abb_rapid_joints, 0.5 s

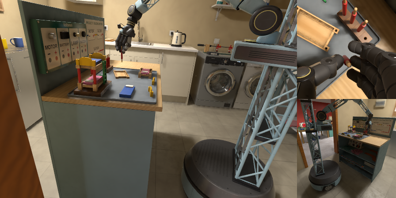R joints 7 52 6 76 22 46 2, 911 43 980, 15 34 -93, 93 -35 2, 9, tips 0 -17 175, 30 11 177, 0 16 179, -30 12 178. Torso joints 578. Base. Camera 184 1088 1139, 38 -83 -40, -89 -44 8
MoveAbsJ [7.3,52.4,6.2,75.9,21.8,46.1,2.3], vmax, fine, tool0;
g_MoveTo 9.3;
Set_thumb [0.0,-16.8,175.3];
Set_index [30.3,11.3,177.0];
Set_middle [0.0,15.7,178.6];
Set_ring [-30.3,12.0,177.5];
Set_torso [577.5];
Set_base [0.0,0.0,0.0];

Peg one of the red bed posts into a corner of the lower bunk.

MoveAbsJ [15.6,41.5,10.0,99.4,25.3,35.8,-8.6], vmax, fine, tool0;
g_MoveTo 0.0;
Set_thumb [0.0,-14.1,174.2];
Set_index [30.3,10.9,176.8];
Set_middle [0.0,10.6,176.5];
Set_ring [-30.3,11.3,177.5];
